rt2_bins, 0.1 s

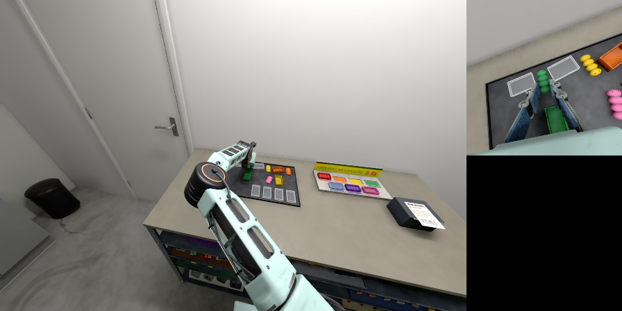R 749 194 35, 57 -6 -82, -12 -99 -1, 26. Base. Camera 6 151 666, 79 15 -60, 18 -98 0

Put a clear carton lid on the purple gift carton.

0 126 126 133 128 128 128 214 128 128 128
